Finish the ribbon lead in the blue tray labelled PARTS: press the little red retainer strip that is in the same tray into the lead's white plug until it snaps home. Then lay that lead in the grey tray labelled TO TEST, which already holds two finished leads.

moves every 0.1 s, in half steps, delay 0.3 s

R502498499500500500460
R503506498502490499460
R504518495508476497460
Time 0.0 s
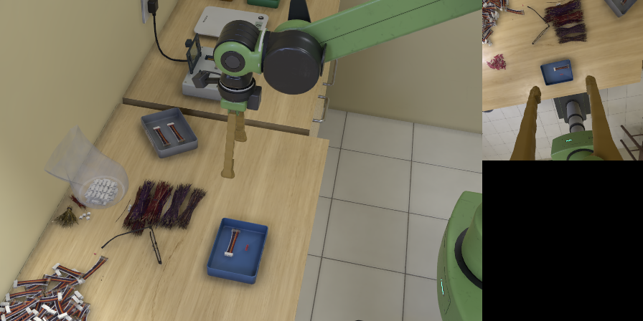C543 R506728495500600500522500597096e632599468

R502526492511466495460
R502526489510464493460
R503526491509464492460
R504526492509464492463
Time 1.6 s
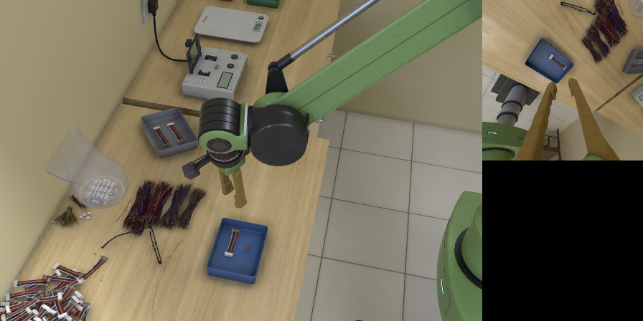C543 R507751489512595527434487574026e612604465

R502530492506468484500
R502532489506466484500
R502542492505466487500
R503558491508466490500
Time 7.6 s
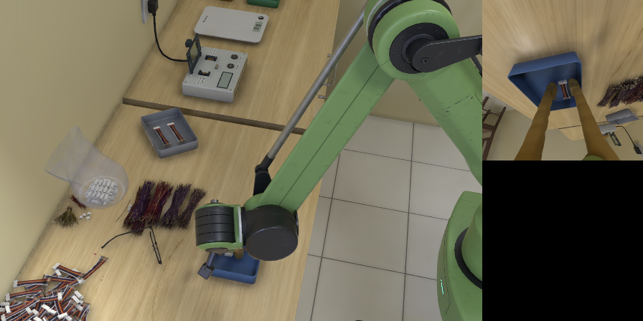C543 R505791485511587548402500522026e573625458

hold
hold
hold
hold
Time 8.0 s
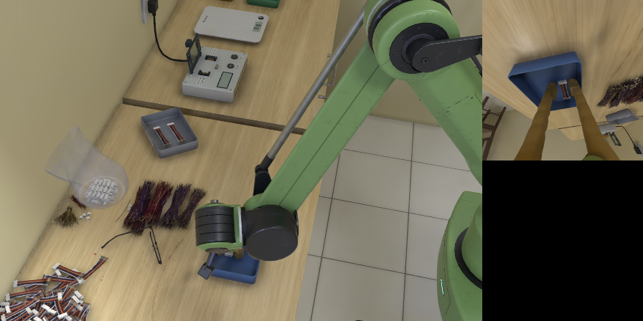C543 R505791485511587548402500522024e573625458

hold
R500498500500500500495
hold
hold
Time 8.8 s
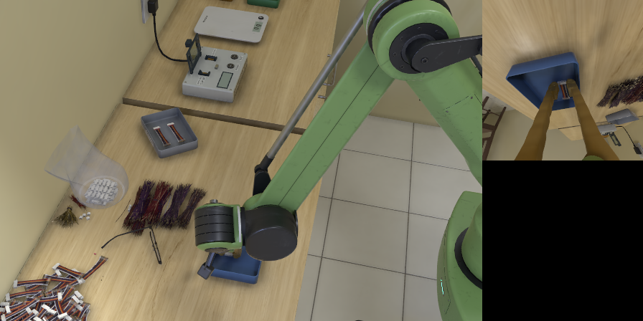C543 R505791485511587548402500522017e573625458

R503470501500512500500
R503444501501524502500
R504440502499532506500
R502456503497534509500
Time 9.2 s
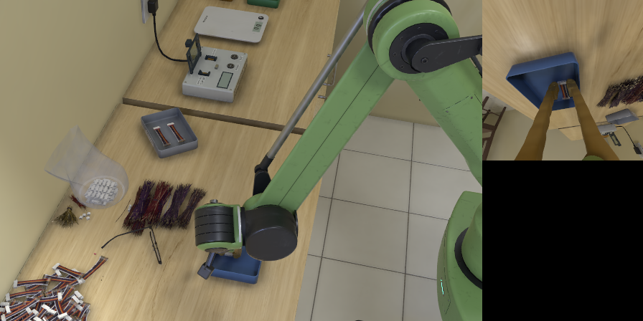C543 R505791485512587548403500523017e573625458

R503474508496534512500
R503488508496534515500
R503496508494534516500
R504496509494534516500
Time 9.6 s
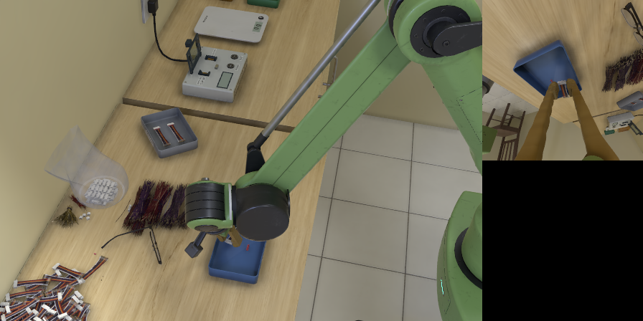C543 R505780486519588543411497545017e580620460

R503496508496534515500
R503498508495536513500
R503496508493536512500
R504496509493536512500
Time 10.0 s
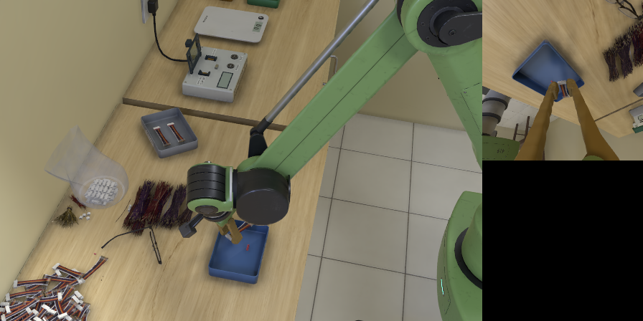C543 R506779488518592535426490566017e584618463

R506496508493536512500
R503496508495536511500
R503496508494536509500
R503496508494536509500
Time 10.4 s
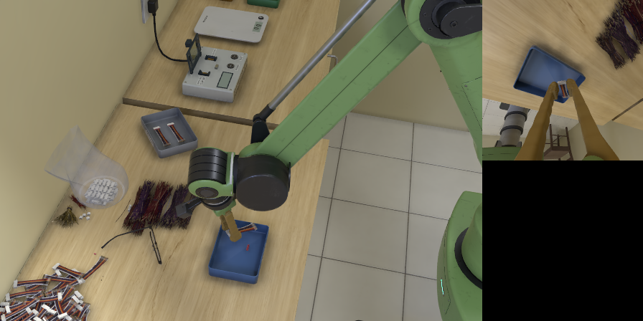C543 R506779490518595525448487585017e586616467

R503496508493536507500
R503494508495538506500
R504496509495536506500
R506496508495536506500
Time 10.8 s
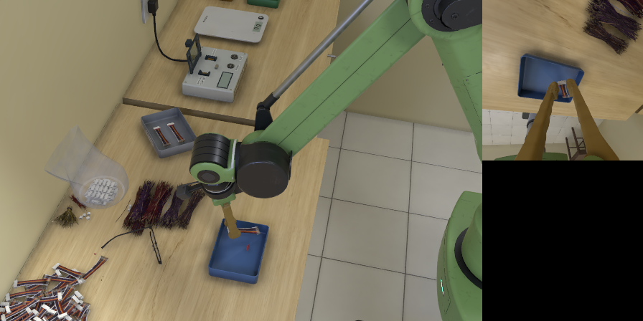C543 R506779492517597516474489596017e588615470

R503496508493538505500
R503496508494538502500
R503496508494538502500
R503494508494538502500
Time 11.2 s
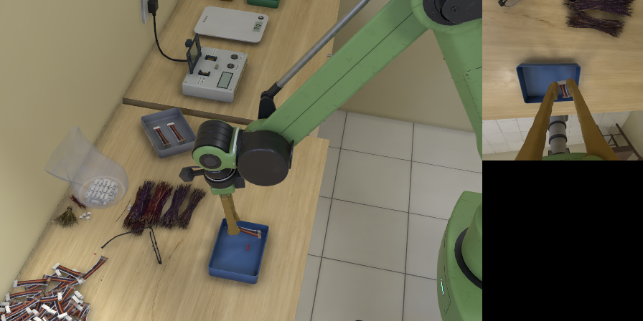C543 R507778494516598507501493600017e589615473

R504494509493536500500
R503496508493536500500
R503496508493538500500
R503496508493538497500
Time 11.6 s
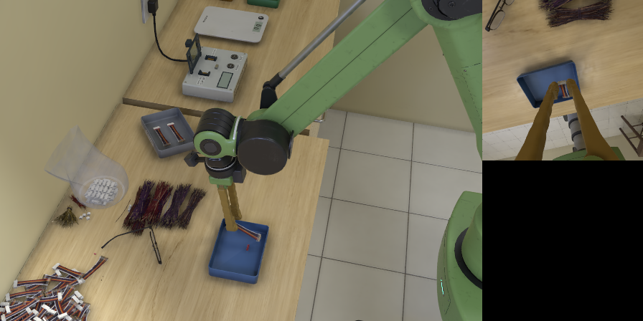C543 R507778495516599499526497596017e590615476

R504496509492538496500
R504496509492536496500
R504494509494536495500
R503496508494536495500
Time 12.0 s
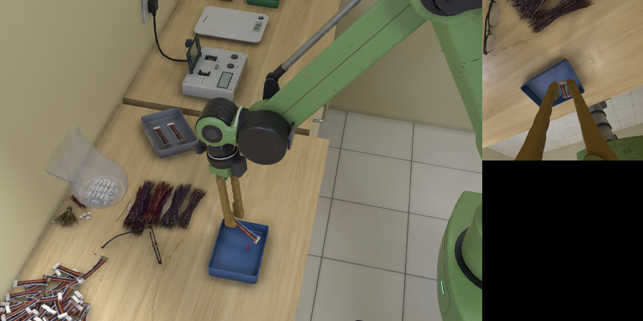C543 R508777497515598488555502584017e590615480

R503496508494536495500
R504496509494538495500
R503498508495538493500
R503500508497536492500
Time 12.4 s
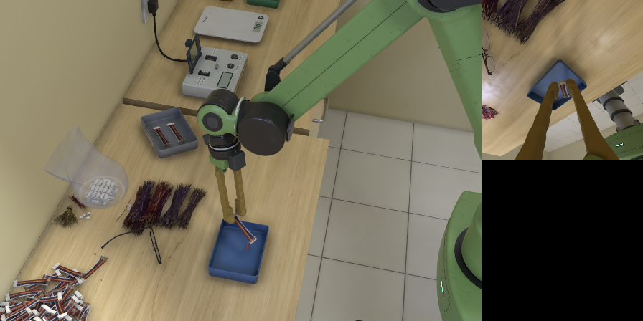C543 R508777499515597479575503566017e590616483

R503502508501536494500
R503502508505538497500
R503504508506538498500
R504506509509536499500
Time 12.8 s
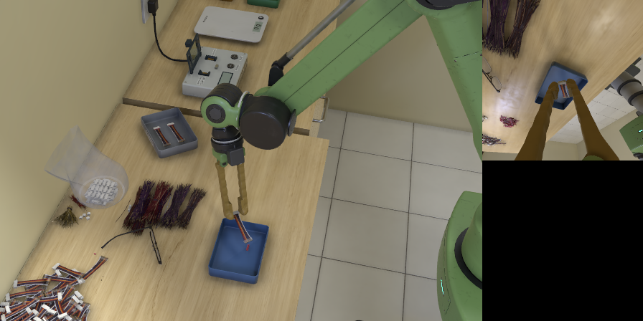C543 R508777501513595472591500542017e590616486

R502508511510536500500
R503508508511536502500
R503508508509538503500
R503508508509536503500
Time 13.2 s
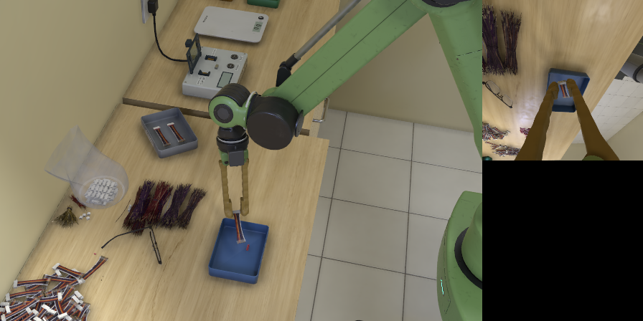C543 R509778503507596474598498518017e591616487

R504510509508532502500
R503512505506526501500
R502514503504516502500
R503514501
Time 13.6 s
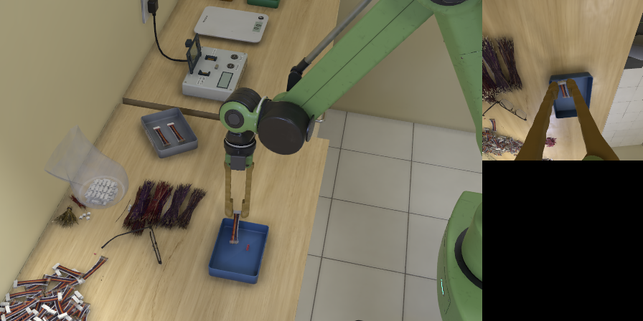C543 R509781505499598481599499488017e593614486

R502508499500500500500
R500502500
hold
hold
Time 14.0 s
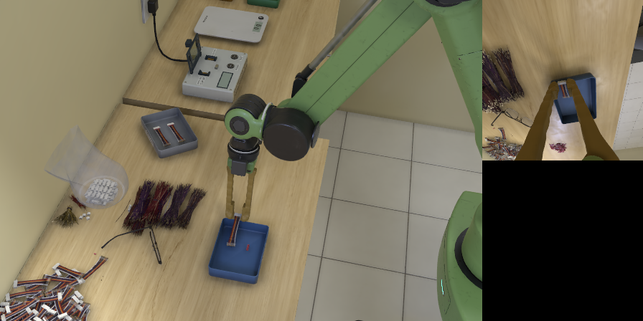C543 R509784505496598483598500478017e592615486

R503498501500500500511
hold
hold
hold
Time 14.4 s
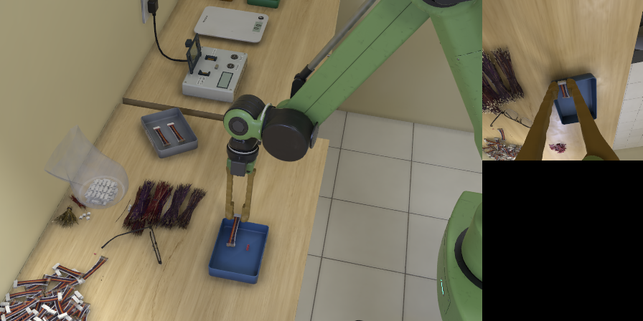C543 R509784505496598483598500478017e591616487

hold
hold
hold
hold
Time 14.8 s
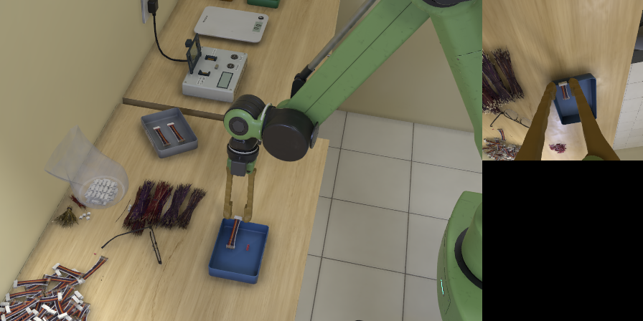C543 R509784505496598483598500478028e591616487

hold
hold
hold
hold
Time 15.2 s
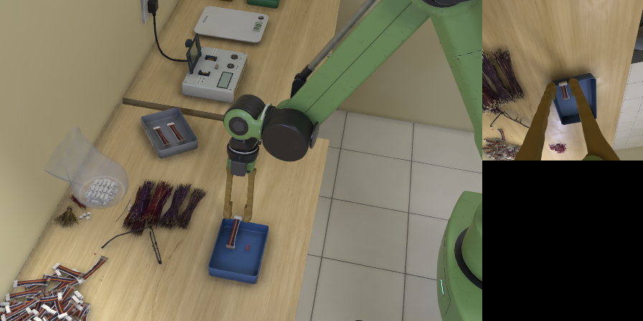C543 R509784505496598483598500478028e591616487

R502496503485500503500
R503494508471500507500
R502496511465500509500
R503498505464500508500
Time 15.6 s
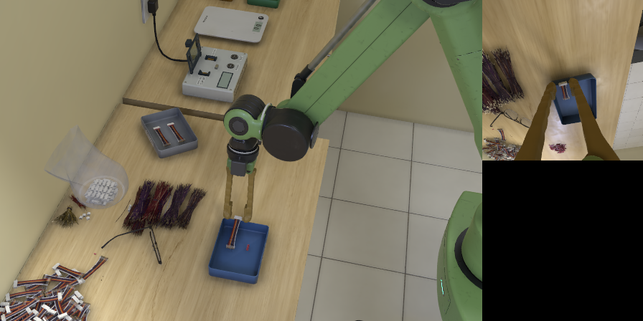C543 R509784505496598482598500478028e591616487

R502500503464500508500
R501502502464500508500
R501502502464500508500
R502502503464500508500
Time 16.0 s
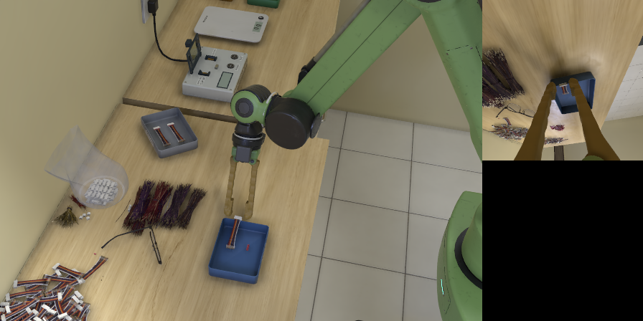C543 R510784507491591460598500478028e590619496

R503500501464500508500
R503500501464498508500
R501500502464498508500
R501502502466500506500
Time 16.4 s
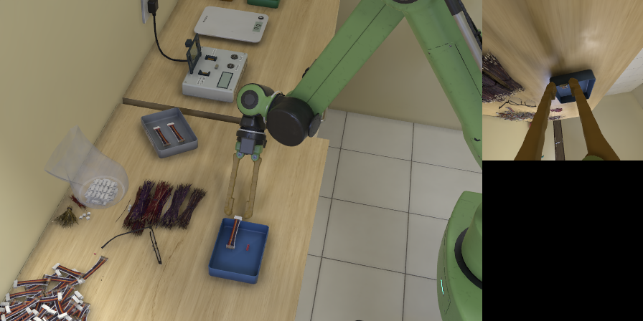C543 R510785507485575436598500478028e585626507

R501502502464500508500
R502500503464500508500
R501500502464500508500
R500500500468500507500
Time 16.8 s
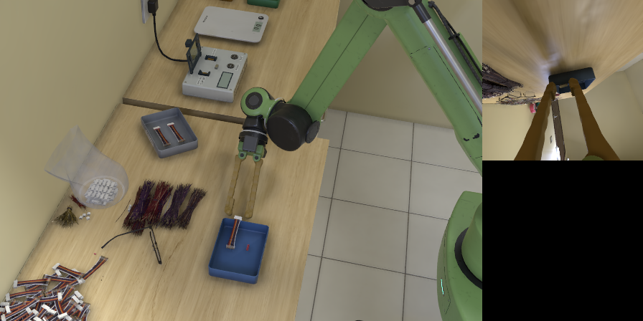C543 R510786508482555419598500478028e579637519

R500502500479500505500
hold
hold
hold
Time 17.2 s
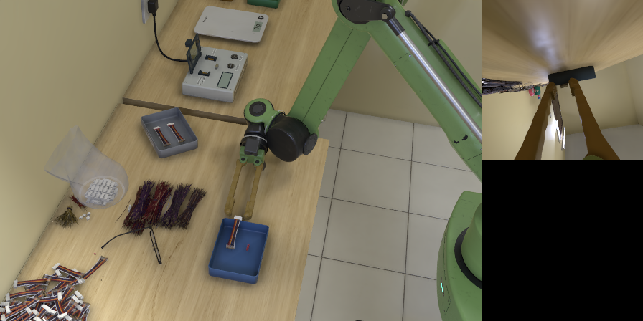C543 R509786508479533408597500478028e573651529

hold
hold
hold
hold
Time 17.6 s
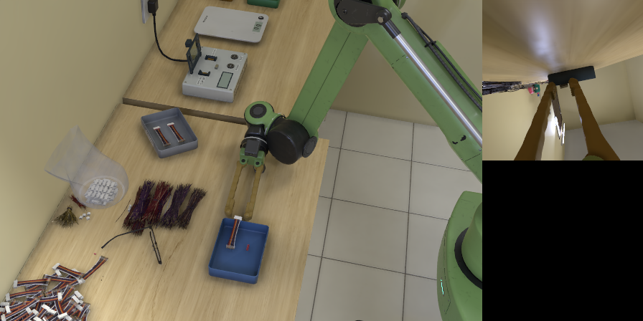C543 R510786508479531407598500478028e572653531

R501498497
R501500494
R502500492
R502500492
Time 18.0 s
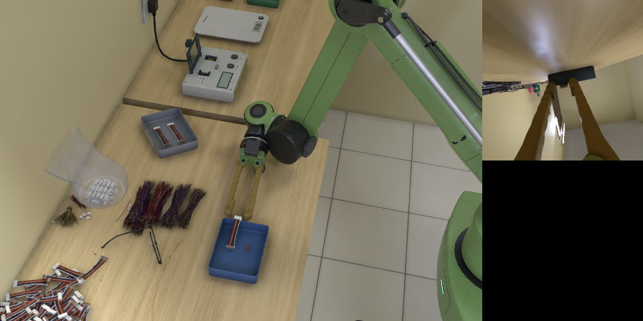C543 R509786508479531407598500478028e572653531

hold
hold
hold
hold
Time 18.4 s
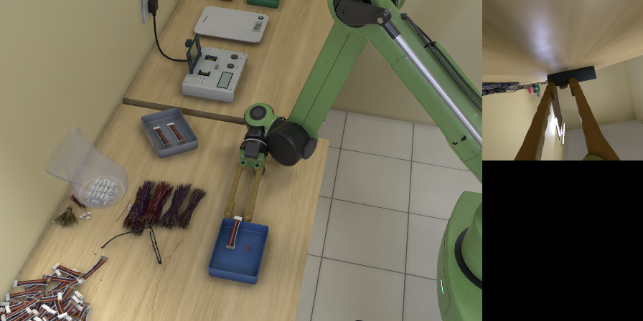C543 R509787506479531407598500478028e572653530

hold
R501498502
hold
hold
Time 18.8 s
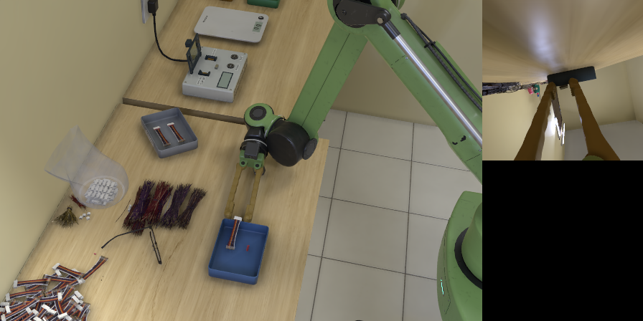C543 R509787506479531407598500478028e572653530

hold
R503498501500500500486
hold
hold
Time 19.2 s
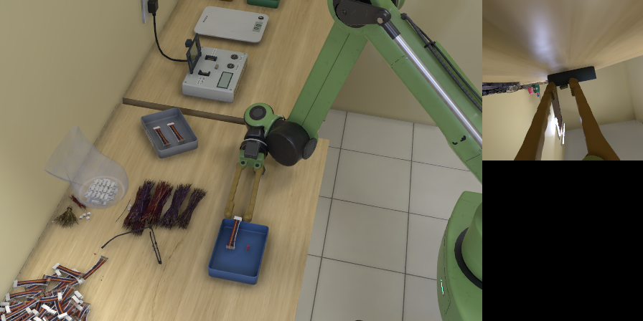C543 R509787506479531407598500478028e572653530

hold
hold
hold
hold
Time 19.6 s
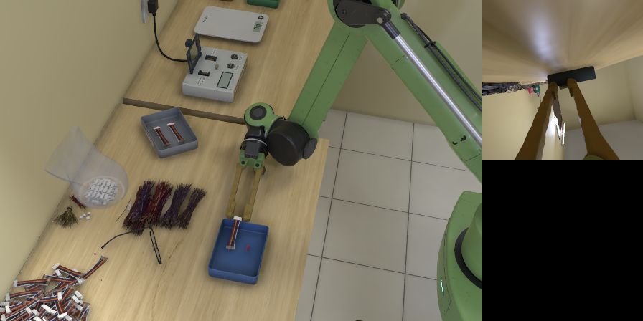C543 R509787507479531407598500478018e572653530

R502498499500500500495
hold
hold
hold
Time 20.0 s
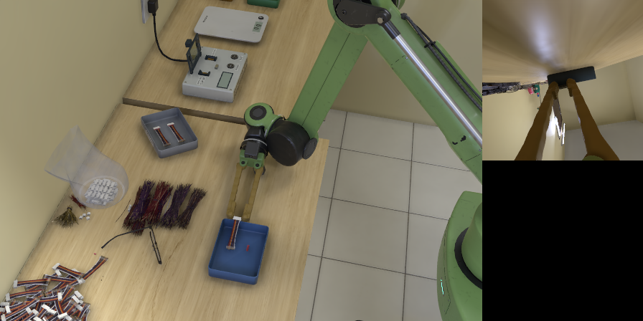C543 R509787507479531407598500478018e572653530

hold
hold
hold
hold
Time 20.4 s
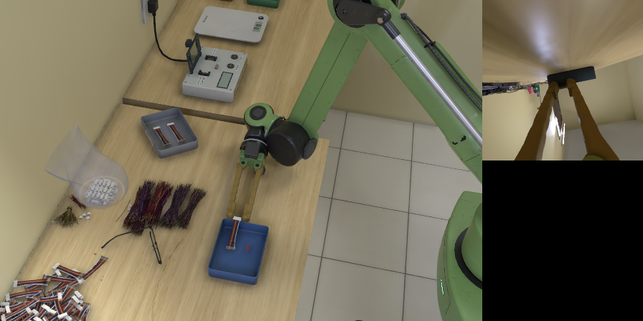C543 R509787506479531407598500478018e572653530

hold
R503482501506494515500
R503468501510488529500
R502468496512486535500
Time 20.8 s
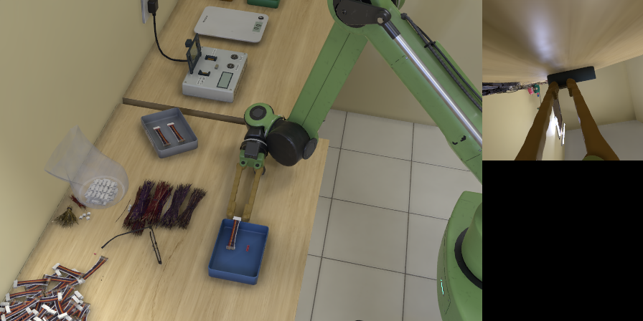C543 R509787506479531407598500478018e572653530

R499480496512488535500
R498486494509488535500
R500490493509488535500
R500492493511486534500
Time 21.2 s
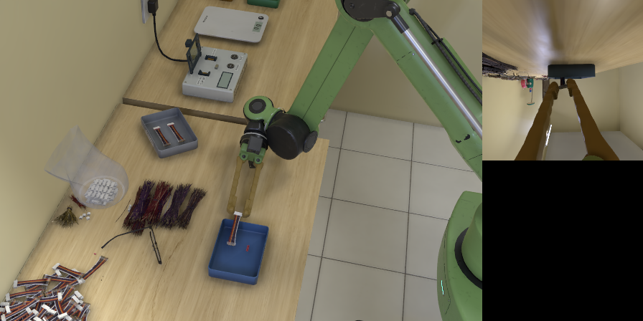C543 R509782506480534408597521487018e574648527

R502490492512486535500
R500490490512486535500
R499492491511486534500
R500492493511486534500
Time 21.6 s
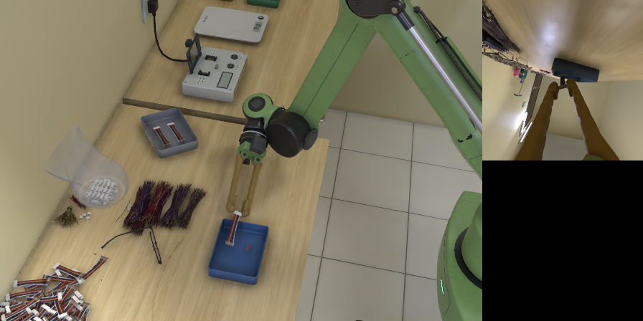C543 R509780505480536409589546499018e575645525

R500490493511486534500
R502490492511486534500
R499490491511484534500
R500490493510484537500
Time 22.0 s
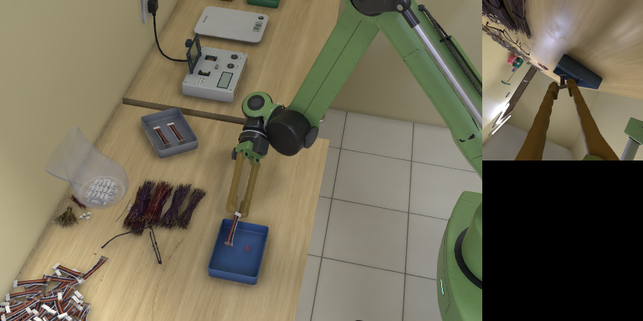C543 R509778503480538410574567512018e576642523

R500492493511484534500
R500494493511486534500
R499494491511484534500
R502494492511484534500
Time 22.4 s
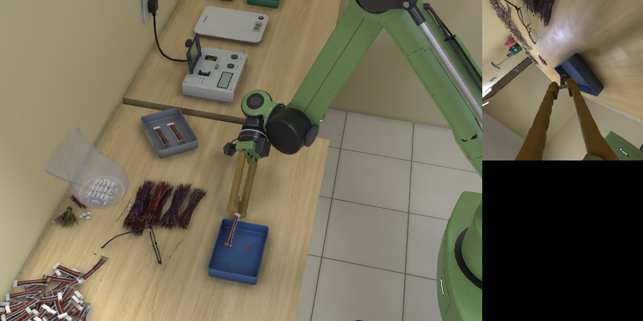C543 R508777501480541411552582526018e577639520

R500494493511484534500
R500494493511484534500
R499496491511482534500
R500498490511482531500
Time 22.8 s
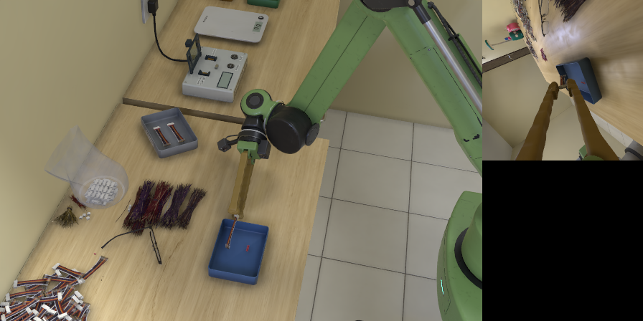C543 R508776499480543412527589538018e578637518

R500498493511484531500
R500498493511484534500
R500500493511482534500
R502500492511482531500
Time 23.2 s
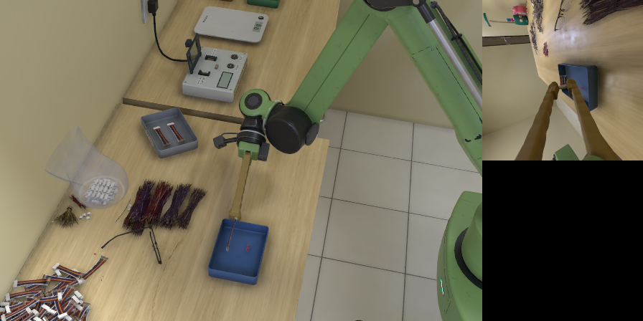C543 R507775497481546413500588547018e579635516

R502500492513482533500
R499502491511480534500
R499504491510480532500
R500504493511480531500
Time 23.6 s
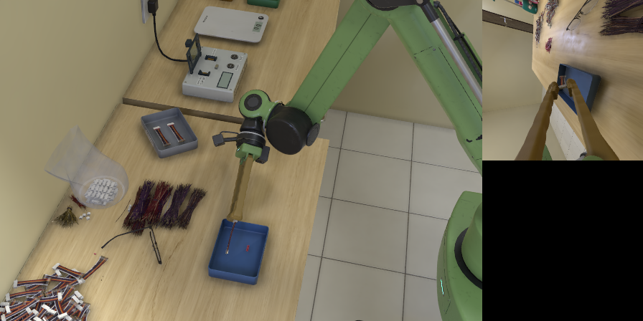C543 R507776496481548414475582552018e579634514

R500502493511482531500
R500502493511482531500
R500504493511480531500
R502504492511480531500
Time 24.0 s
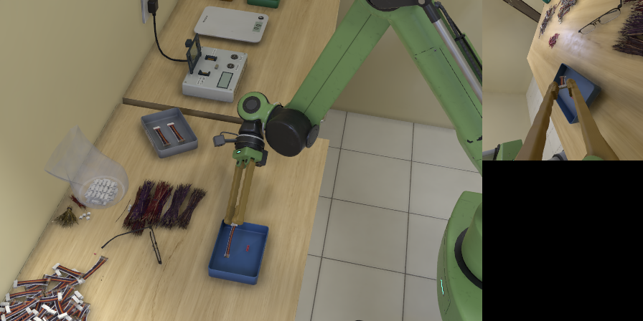C543 R507777494482551416446566552018e579633512

R500504493511480531500
R500502493510478532500
R499502491510478532500
R499504491511480531500
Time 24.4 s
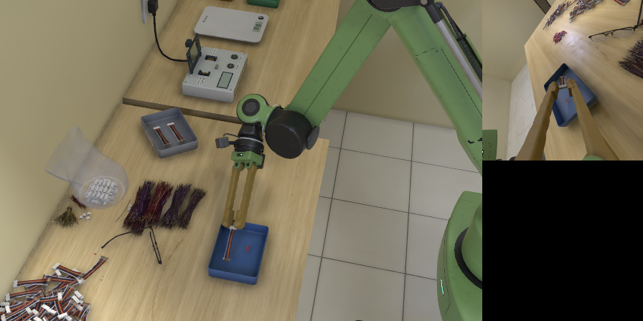C543 R506778493482554418426547547018e579632510

R502504492511480531500
R501506494510478529500
R501512497509478530500
R501520497506482527500
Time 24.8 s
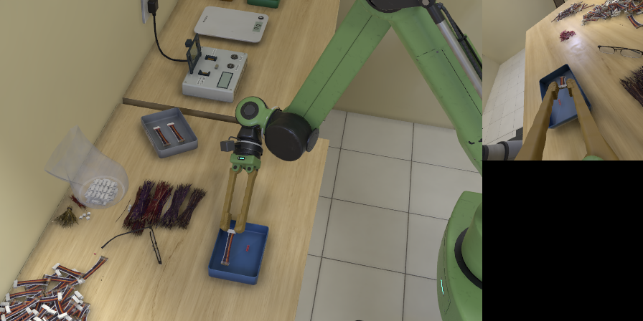C543 R506779491482556419410524537018e579632509

R502524499504486519500
R500526500502492511500
R502526499
R503526501
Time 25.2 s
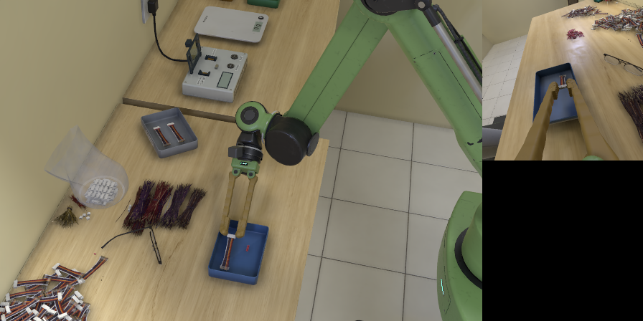C543 R506782490482557420403505525018e577633509

R501524502
R503514501
R502504499
hold
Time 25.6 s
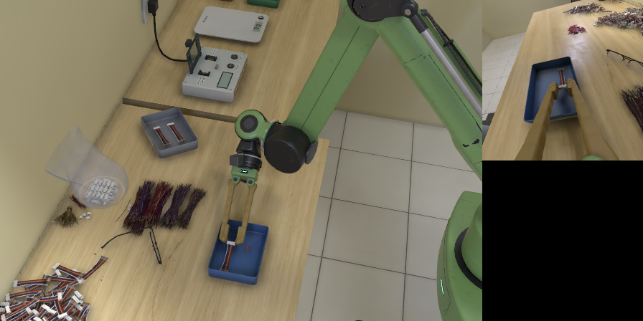C543 R506789490482557420402500522018e573638511

hold
hold
hold
R500498500
